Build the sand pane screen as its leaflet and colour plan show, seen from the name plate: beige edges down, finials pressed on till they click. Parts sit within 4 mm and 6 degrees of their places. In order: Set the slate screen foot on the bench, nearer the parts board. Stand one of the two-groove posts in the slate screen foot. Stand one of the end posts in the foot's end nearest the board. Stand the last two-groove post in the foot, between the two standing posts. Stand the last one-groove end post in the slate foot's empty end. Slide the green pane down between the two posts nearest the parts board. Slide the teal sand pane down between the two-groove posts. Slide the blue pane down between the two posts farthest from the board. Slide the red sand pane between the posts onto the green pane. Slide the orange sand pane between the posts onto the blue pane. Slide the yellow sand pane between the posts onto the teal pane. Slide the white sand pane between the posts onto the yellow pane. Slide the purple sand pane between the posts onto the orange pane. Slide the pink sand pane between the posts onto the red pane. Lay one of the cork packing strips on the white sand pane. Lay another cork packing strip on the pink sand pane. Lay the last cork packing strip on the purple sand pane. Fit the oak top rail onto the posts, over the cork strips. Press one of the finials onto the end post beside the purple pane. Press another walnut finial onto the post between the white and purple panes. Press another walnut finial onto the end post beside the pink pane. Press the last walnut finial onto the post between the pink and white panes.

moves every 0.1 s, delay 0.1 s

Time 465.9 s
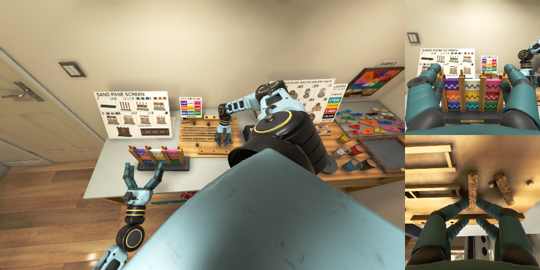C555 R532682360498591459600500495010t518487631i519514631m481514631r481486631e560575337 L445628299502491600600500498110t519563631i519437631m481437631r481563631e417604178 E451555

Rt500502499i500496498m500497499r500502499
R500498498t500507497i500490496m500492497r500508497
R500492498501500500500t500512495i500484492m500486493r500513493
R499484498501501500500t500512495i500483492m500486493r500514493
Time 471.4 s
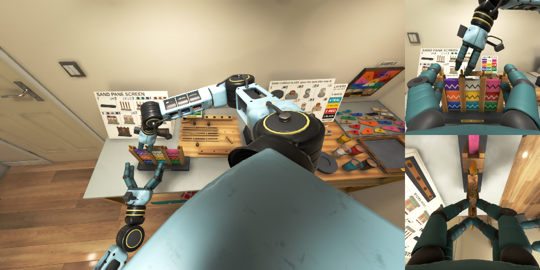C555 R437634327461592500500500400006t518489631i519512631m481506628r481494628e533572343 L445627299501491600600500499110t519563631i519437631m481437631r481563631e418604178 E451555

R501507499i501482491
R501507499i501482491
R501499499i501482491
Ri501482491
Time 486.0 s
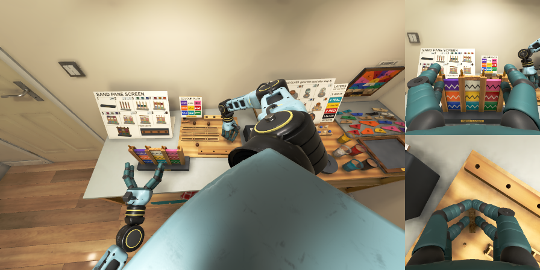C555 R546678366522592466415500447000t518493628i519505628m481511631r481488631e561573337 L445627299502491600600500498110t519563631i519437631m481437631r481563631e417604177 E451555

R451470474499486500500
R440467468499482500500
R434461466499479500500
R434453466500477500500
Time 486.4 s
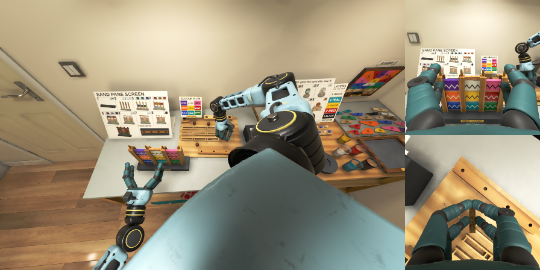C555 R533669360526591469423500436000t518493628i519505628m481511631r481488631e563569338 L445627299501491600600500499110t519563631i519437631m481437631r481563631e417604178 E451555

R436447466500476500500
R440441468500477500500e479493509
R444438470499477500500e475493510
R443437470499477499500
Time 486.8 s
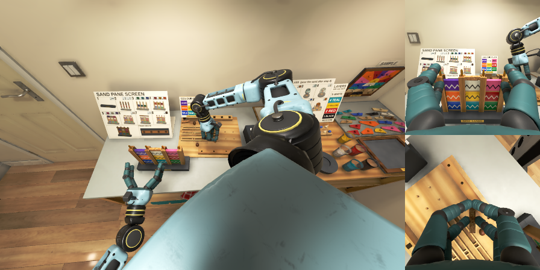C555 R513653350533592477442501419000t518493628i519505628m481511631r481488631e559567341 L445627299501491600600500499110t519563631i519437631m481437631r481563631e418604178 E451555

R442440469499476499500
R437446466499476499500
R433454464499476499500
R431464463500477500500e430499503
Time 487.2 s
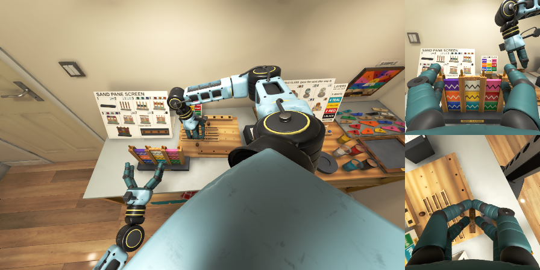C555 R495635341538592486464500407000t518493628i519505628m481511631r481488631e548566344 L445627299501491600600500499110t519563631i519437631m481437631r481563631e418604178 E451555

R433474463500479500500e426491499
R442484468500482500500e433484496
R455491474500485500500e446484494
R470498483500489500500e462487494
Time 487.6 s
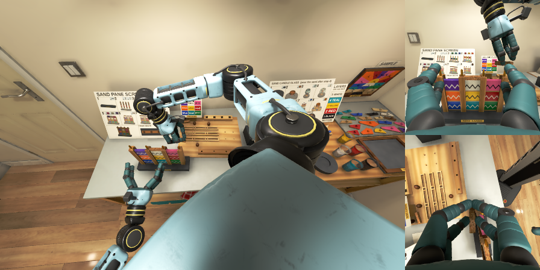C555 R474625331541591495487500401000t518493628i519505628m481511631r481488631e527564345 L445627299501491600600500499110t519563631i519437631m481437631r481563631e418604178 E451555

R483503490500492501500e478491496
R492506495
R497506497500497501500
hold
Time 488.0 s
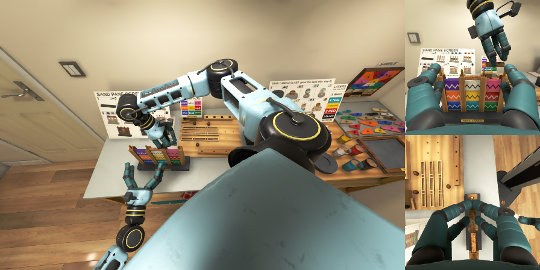C555 R466625327541591499497500400000t518493628i519505628m481511631r481488631e517561343 L445627299501491600600500499110t519563631i519437631m481437631r481563631e418604178 E451555

hold
R501500499
hold
hold
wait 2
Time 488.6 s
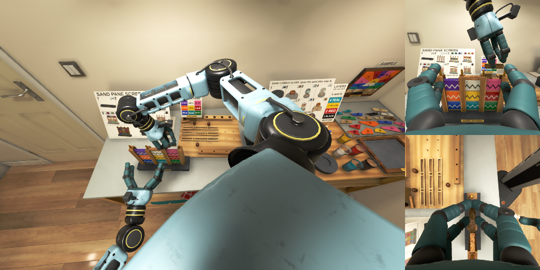C555 R466626327541591500499500400000t518493628i519505628m481511631r481488631e517561343 L445627299502491600600500498110t519563631i519437631m481437631r481563631e418604178 E451555

R502500500
hold
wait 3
R501500499500500499500
R501500499500500498500
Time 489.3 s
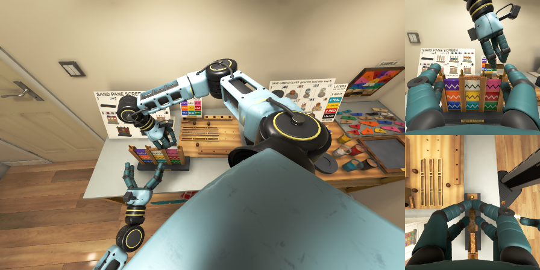C555 R466627327541591500499500400000t518493628i519505628m481511631r481488631e517561343 L445627299502491600600500498110t519563631i519437631m481437631r481563631e418604178 E451555

R501501499500500497500
R501501499500500497500
R501502499501500497500
R501502499501500496500
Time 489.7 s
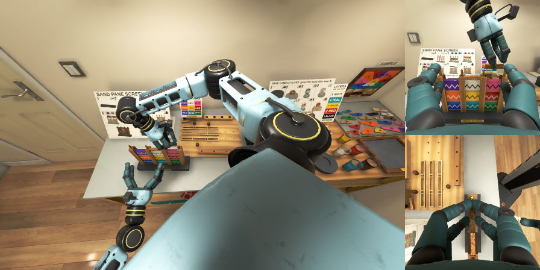C555 R466627327543590500498500400000t518493628i519505628m481511631r481488631e516561343 L445627299501491600600500499110t519563631i519437631m481437631r481563631e418604178 E451555

R501502499
R501503499500501497500e491499497
R500504499500501498500e493496498
R500506499e492495498
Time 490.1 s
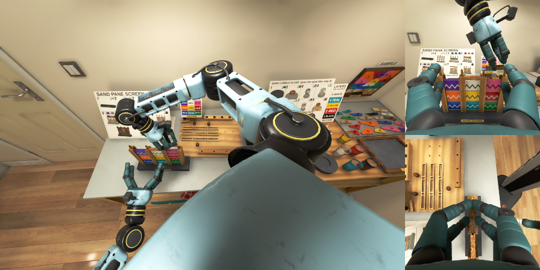C555 R466628327547588500498501400000t518493628i519505628m481511631r481488631e514562342 L445627299501491600600500499110t519563631i519437631m481437631r481563631e418604178 E451555

R501506499500500499500e493497498
R501507499
R501507499
R501507499
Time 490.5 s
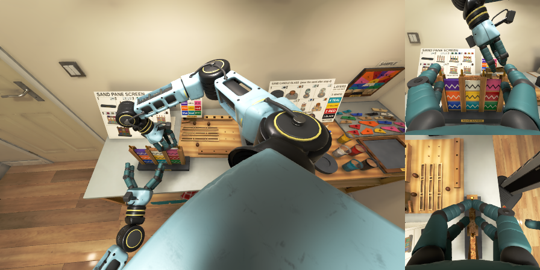C555 R466630327548588500498501400000t518493628i519505628m481511631r481488631e512561342 L445627299501491600600500499110t519563631i519437631m481437631r481563631e418604178 E451555

R501507499
R501507499
R501507499
R501507499
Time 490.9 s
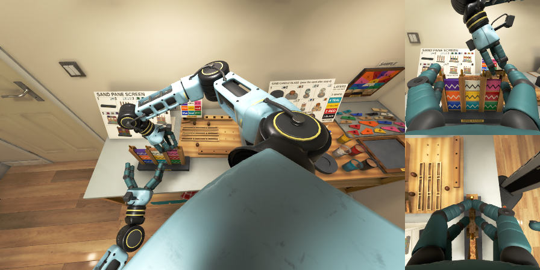C555 R466633327548588500498501400000t518493628i519505628m481511631r481488631e512562341 L445627299502491600600500498110t519563631i519437631m481437631r481563631e418604178 E451555

R501507499
R501507499
R501507500
R500507500
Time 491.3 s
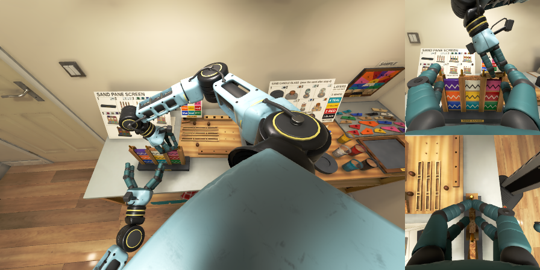C555 R466635327548588500498501400000t518493628i519505628m481511631r481488631e512563341 L445627299501491600600500499110t519563631i519437631m481437631r481563631e418604178 E451555

R500507500
R500507499
R501505499
R501503499
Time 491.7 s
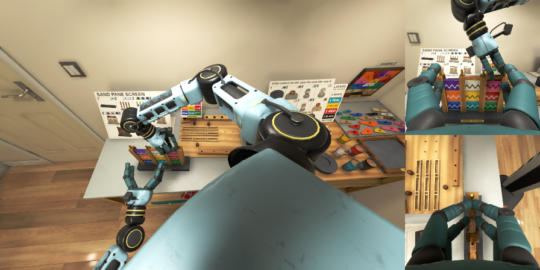C555 R466638327548588500498501400000t518493628i519505628m481511631r481488631e511564340 L445627299501491600600500499110t519563631i519437631m481437631r481563631e418604178 E451555

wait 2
Rt500504498m500483492r500517492
Rt500500499i500498499m500489495r500511495
Rt500491502i500509502m500501499r500499499
Rt500486502i500516503m500510500r500491500
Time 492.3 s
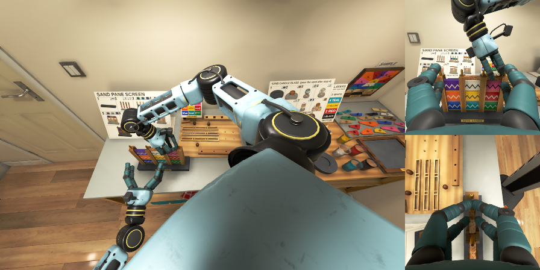C555 R466638327548588500498501400000t518493628i519505628m481511631r481488631e511564340 L445627299501491600600500499110t519563631i519437631m481437631r481563631e418604178 E451555

R501500499t500487502i500516503m500511500r500490500
Rt500492501m500511500r500490500
Rm500505500r500495500
Rr500499500
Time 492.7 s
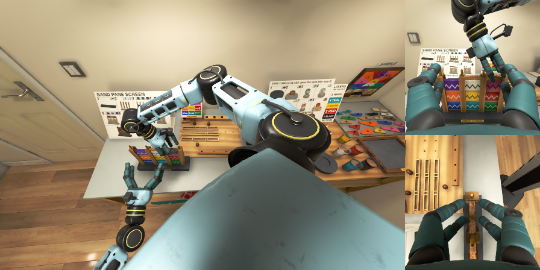C555 R466638327548588500498501400025t518479631i519520631m481521631r481479631e511564340 L445627299502491600600500498110t519563631i519437631m481437631r481563631e418604178 E451555

R501498499
R501492499
R501485500
R502477506500504503500
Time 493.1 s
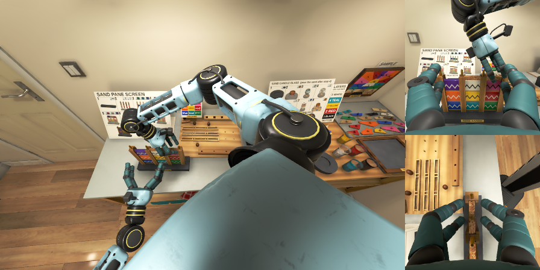C555 R466638327548588500498501400027t518478631i519522631m481523631r481478631e511564340 L445627299502491600600500498110t519563631i519437631m481437631r481563631e418604178 E451555

R503473515501508507500
R505478528501514513500
R508487541502520519500
R510498551504525523500
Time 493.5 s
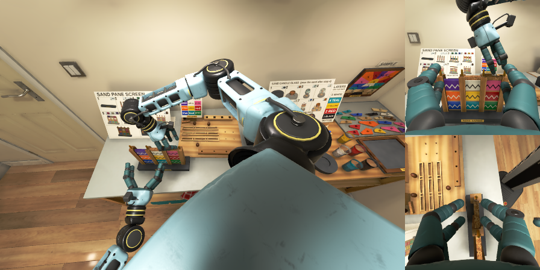C555 R467631330542591497491501400028t518478631i519522631m481523631r481478631e517560343 L445627299502491600600500498110t519563631i519437631m481437631r481563631e418604178 E451555

R511506557507528526500
R511511560510529527500
R510513560512529527500
R510514560514529526500
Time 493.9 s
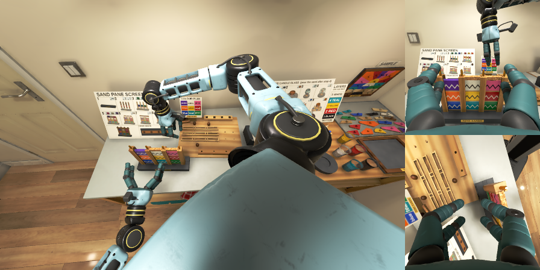C555 R469632347516599494463501407028t518478631i519522631m481523631r481478631e534559346 L445627299502491600600500498110t519563631i519437631m481437631r481563631e418604178 E451555

R510515558516529525500
R509515555517528522500
R509514549517526520500
R507513540515521515500
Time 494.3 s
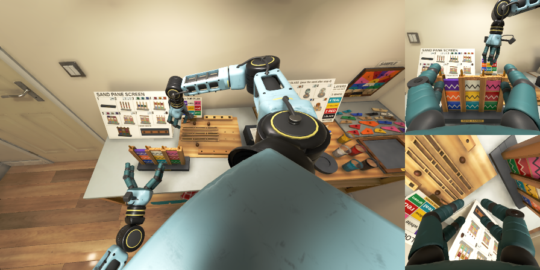C555 R471637366490599509436500423028t518478631i519522631m481523631r481478631e548559345 L445627299502491600600500498110t519563631i519437631m481437631r481563631e418604178 E451555

R505510530513516512500
R503507521510512508500
R502505513507508506500
R501503508505505503500
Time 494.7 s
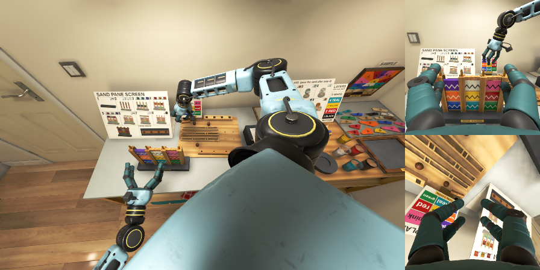C555 R473640378479594526421500438028t518478631i519522631m481523631r481478631e553561344 L445627299502492600600500498110t519563631i519437631m481437631r481563631e418604178 E451555

R501502504503503502500
R500501502
hold
hold
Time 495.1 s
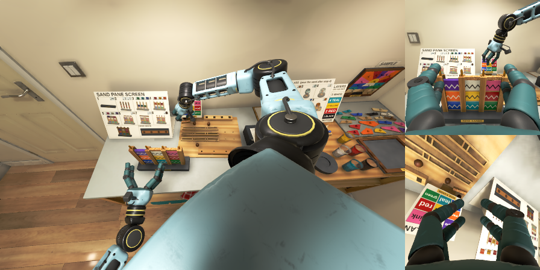C555 R473641381478592531419500442028t518478631i519522631m481523631r481478631e554561344 L445627299502491600600500498110t519563631i519437631m481437631r481563631e418604178 E451555

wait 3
R500499498
hold
hold
R500499498
Re502509498
Re504516496
R500499498e504523494
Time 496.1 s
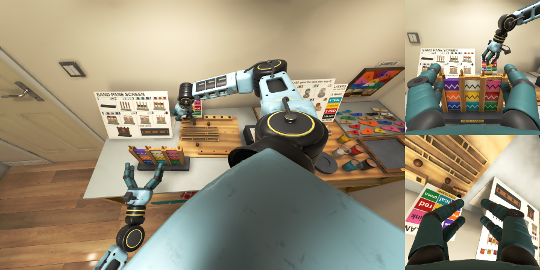C555 R473641381478592531418500442028t518478631i519522631m481523631r481478631e553562344 L445627299502491600600500498110t519563631i519437631m481437631r481563631e418604178 E451555

Re505525492
Re504527491
Re504529489
Re503531488
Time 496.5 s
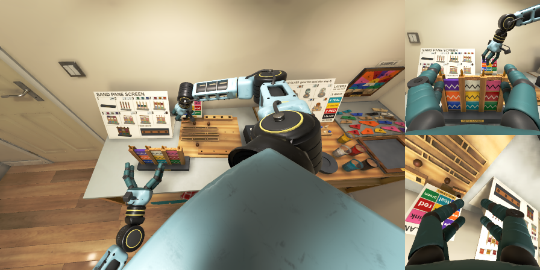C555 R472641381478592531419500442028t518478631i519522631m481523631r481478631e555569341 L445627299502491600600500498110t519563631i519437631m481437631r481563631e418604178 E451555

Re502533486
Re500535484
Re497537481
R501499500e494540478
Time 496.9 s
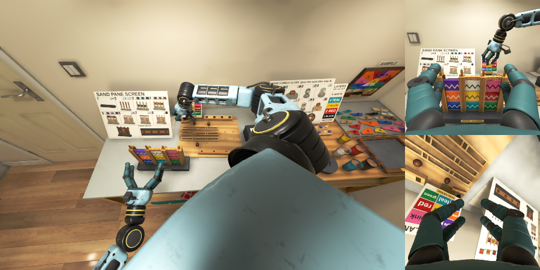C555 R472641381478592531419500442028t518478631i519522631m481523631r481478631e556578337 L445627299502491600600500498110t519563631i519437631m481437631r481563631e418604178 E451555

Re494534480
hold
hold
R501499499
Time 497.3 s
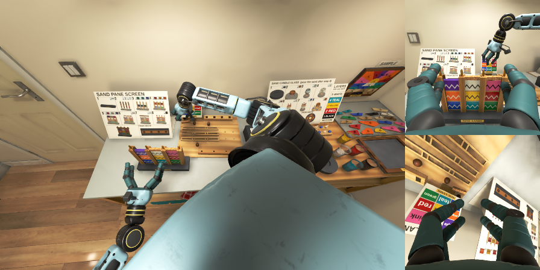C555 R473641381477592531419499442028t518478631i519522631m481523631r481478631e555589332 L445627299502491600600500498110t519563631i519437631m481437631r481563631e418604178 E451555

hold
hold
hold
R500504498e499505499 L500504499e500504501
R500511498e499513499 L500511499e500511501
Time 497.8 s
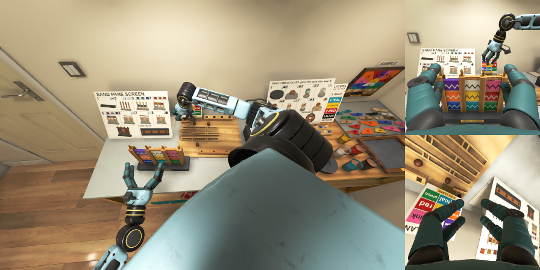C555 R473641381478592531418500442028t518478631i519522631m481523631r481478631e555590331 L445627299502491600600500498110t519563631i519437631m481437631r481563631e418604178 E451555

R500520498e499521499 L500520499e500520501
R500529499e499527499 L500529499e500526502
R500533499e499530499 L500533499e500529502
R500533499e499531499 L500533498e500529502
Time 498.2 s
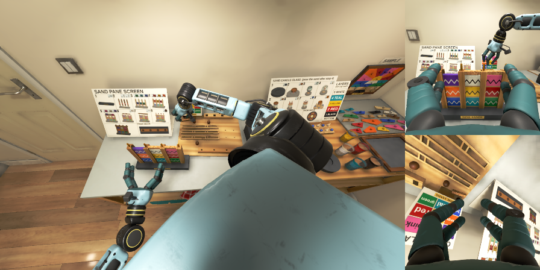C555 R473642381478592531418500442028t518478631i519522631m481523631r481478631e554589331 L445628299502491600600500498110t519563631i519437631m481437631r481563631e418603178 E451555

R501529499e499530500 L500530498e500529501
R501527499e499529500 L501528498e500529500
R501527499e499529500 L501528499e500529500
R500527499e499529500 L501527499e500529500
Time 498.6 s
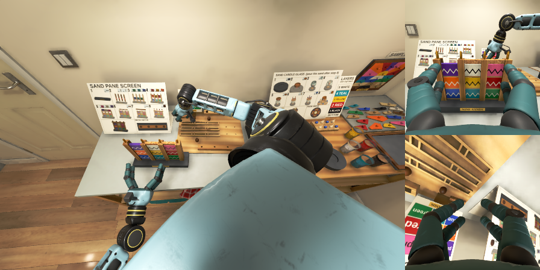C555 R473643381478592531418500442028t518478631i519522631m481523631r481478631e554589330 L445629299502491600600500498110t519563631i519437631m481437631r481563631e418603178 E451555

R500525499e499528501 L500525499e499528500
R500519498e500525501 L500519499e499525498
hold
hold
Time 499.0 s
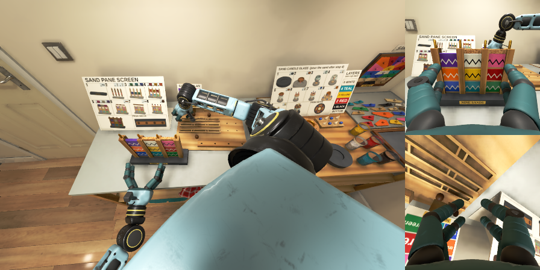C555 R473642381478592531418500442028t518478631i519522631m481523631r481478631e554589331 L445628299501492600600500499110t519563631i519437631m481437631r481563631e418603178 E451555

hold
hold
R500502503500504500500t500497500i500503500m500503500r500497500
R500504507500508500500t500485500i500515500m500515500r500485500
R500507514501515500500t500479500i500521500m500521500r500479500
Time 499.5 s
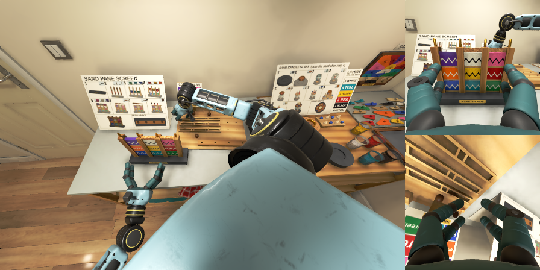C555 R473641381478592532418500443029t518478631i519522631m481523631r481478631e554590331 L445627299502491600600500499110t519563631i519437631m481437631r481563631e418604178 E451555

R499510519501521500500
R499513524501526500500r500489500
R499514526501529500500
R499512524501526500500
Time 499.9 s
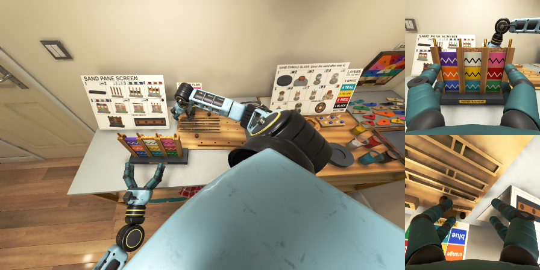C555 R473644387485592535408500460068t518458631i519542631m481542631r481459631e549592331 L445627299501491600600500499110t519563631i519437631m481437631r481563631e418604178 E451555

R500510519501522500500
R500507513501516500500
R500505509501511500500
R501503506501507500500
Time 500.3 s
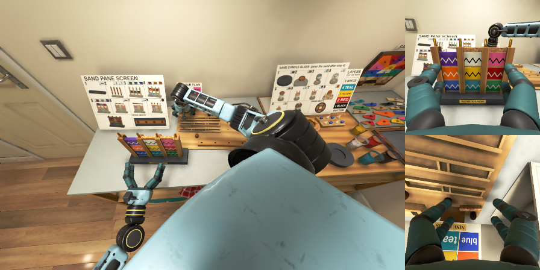C555 R473648394494592538401500484070t518457631i519543631m481544631r481457631e540594330 L445627299501491600600500499110t519563631i519437631m481437631r481563631e418604178 E451555

R500501503501504500500
hold
hold
R501499500500501500500
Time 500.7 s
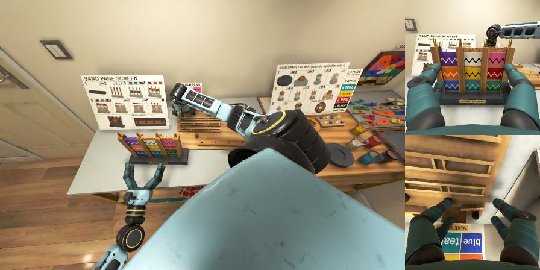C555 R473649396497592539400500491070t518457631i519543631m481544631r481457631e538594330 L445627299501491600600500499110t519563631i519437631m481437631r481563631e418604178 E451555

hold
hold
hold
Rt500493500i500493500r500499500
Rt500496501
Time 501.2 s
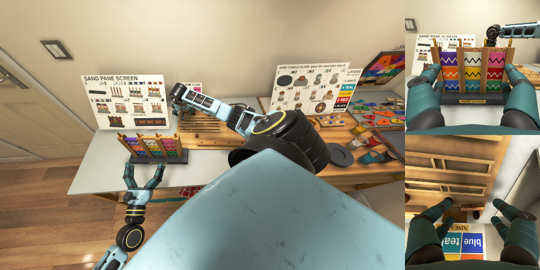C555 R473649396497592539400500491070t518457631i519543631m481544631r481457631e538594330 L445627299501491600600500499110t519563631i519437631m481437631r481563631e418604178 E451555

Rt500490499i500493500
Rt500487498i500493500
Rt500487497i500493499
Rt500487496i500493499
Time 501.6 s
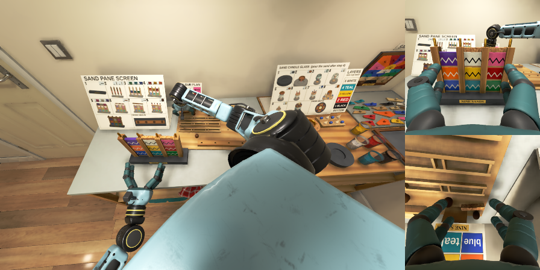C555 R473649396497592539400500491073t518446630i519536631m481544631r481456631e538594330 L445627299502491600600500498110t519563631i519437631m481437631r481563631e418604178 E451555

Rt500488496i500493499
Rt500490497i500493499
Rt500493498i500493499
Rt500494498i500493498
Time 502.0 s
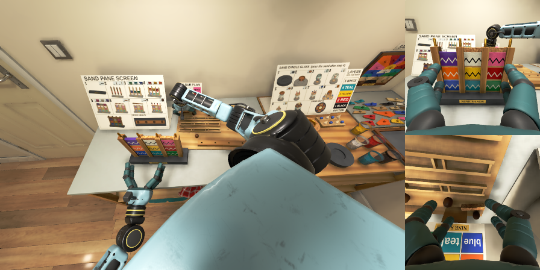C555 R473649396497592539400500491081t518431626i519528630m481544631r481456631e538594330 L445627299502491600600500498110t519563631i519437631m481437631r481563631e418604178 E451555

Rt500495498i500493498
Rt500495498i500493498
Rt500496499i500493498
Rt500496499i500493498
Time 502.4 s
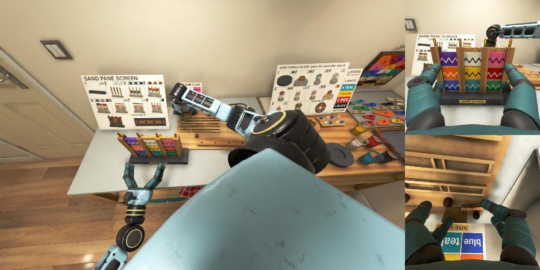C555 R473649396497592539400500491079t518424624i519520628m481544631r481456631e538594330 L445627299502491600600500498110t519563631i519437631m481437631r481563631e418604178 E451555

Rt500503503i500497501
Rt500503503i500493497
Rt500495497i500493497
Rt500491495i500493497
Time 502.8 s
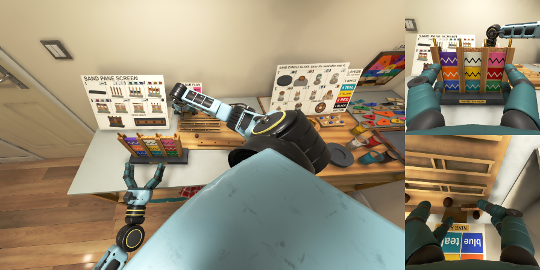C555 R473649396497592539400500491074t518424625i519514627m481544631r481456631e538594330 L445627299502491600600500498110t519563631i519437631m481437631r481563631e418604178 E451555

Rt500491494i500494497
Rt500494496i500494497
Rt500495497i500494497
Ri500494496
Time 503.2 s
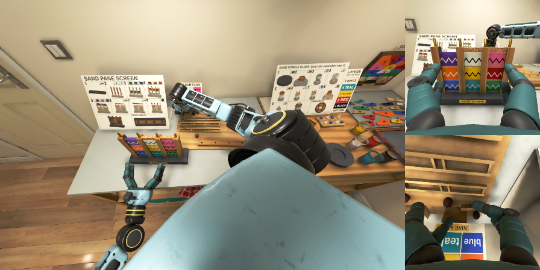C555 R473649396497592539400500491075t518414619i519506623m481544631r481456631e538594330 L445627299502491600600500498110t519563631i519437631m481437631r481563631e418604178 E451555

Rt500497498i500494496
Rt500497497i500494496
Ri500494496
Ri500494496
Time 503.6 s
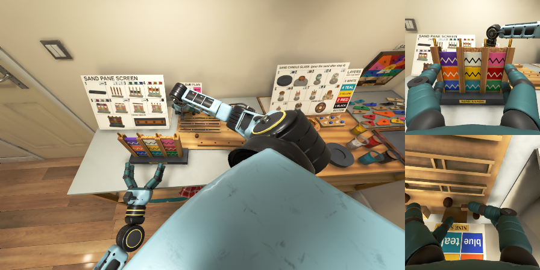C555 R473649396497592539400500491073t518410617i519499619m481544631r481456631e538594330 L445627299502491600600500498110t519563631i519437631m481437631r481563631e418604178 E451555

Ri500495496
Ri500495496
Ri500495495
Rt500503503i500495496
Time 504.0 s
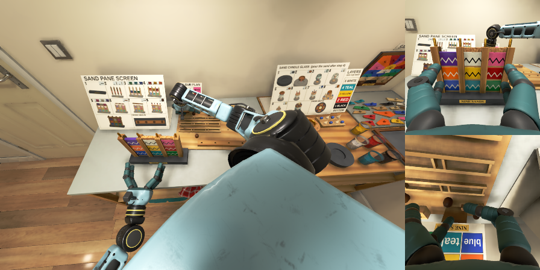C555 R473649396497592539400500491068t518409616i519493614m481544631r481456631e538594330 L445627299502491600600500498110t519563631i519437631m481437631r481563631e418604178 E451555

Rt500499499i500495495
Ri500495495
Ri500495495
Ri500496495
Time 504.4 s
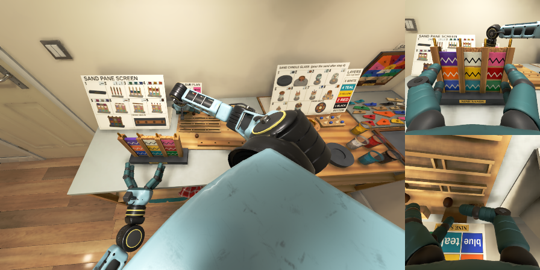C555 R473649396497592539400500491062t518409616i519488609m481544631r481456631e538594330 L445627299502491600600500498110t519563631i519437631m481437631r481563631e418604178 E451555

Ri500496495
Ri500496495
Rt500499499i500496495
Ri500496495
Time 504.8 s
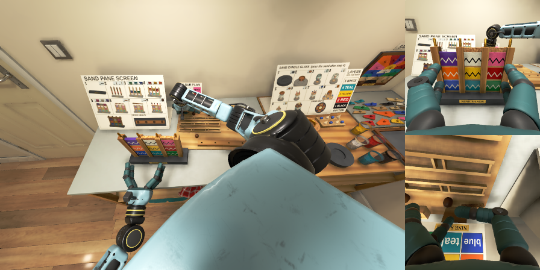C555 R473649396497592539400500491057t518409616i519483604m481544631r481456631e538594330 L445627299502491600600500498110t519563631i519437631m481437631r481563631e418604178 E451555

Ri500497495
Ri500498496
Rt500499499
Ri500499497
hold
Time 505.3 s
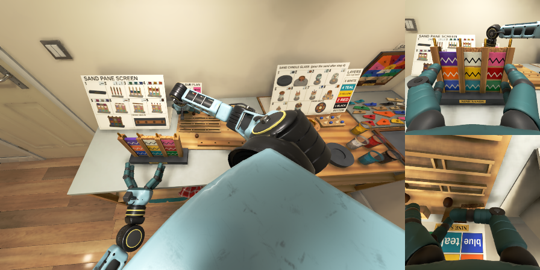C555 R473649396497592539400500491052t518410616i519479597m481544631r481456631e538594330 L445627299502491600600500498110t519563631i519437631m481437631r481563631e418604178 E451555

Ri500500497
R500500499t500499500i500500498
R500504501i500500498
R499510503t500499499i500500498
R499516506500501500500i500500498
R499520508i500500498
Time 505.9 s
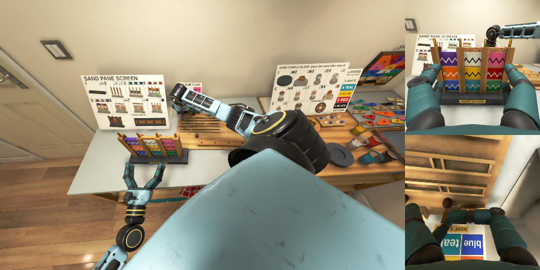C555 R473650396497592539400500491053t518409616i519478594m481544631r481456631e537594330 L445627299501491600600500499110t519563631i519437631m481437631r481563631e418604178 E451555

R499522509i500500498
R499521508i500500498e488498501
R500518506t500499500i500500498e491497502
R500512504i500500498e494496503
